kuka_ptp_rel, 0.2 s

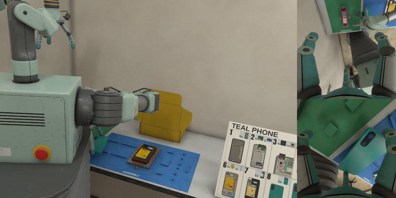R joints 75 30 -89 114 -140 109 -34, 423 -104 39, 0 -1 -100, -13 -99 1, 142, tips 0 -91 141, 83 45 139, -83 45 139. L joints 135 11 -99 65 -101 137 -84, 466 47 495, 0 0 -100, 0 -100 0, 142, tips 0 82 147, 71 -41 147, -71 -41 147. Torso joints 355. Base. Camera -669 -278 666, 94 -9 -33, -7 -100 7

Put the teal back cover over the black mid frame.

R: PTP_REL {A1 -0.24, A2 4.55, A3 0.53, A4 2.22, A5 0.55, A6 -0.90, A7 -0.26}
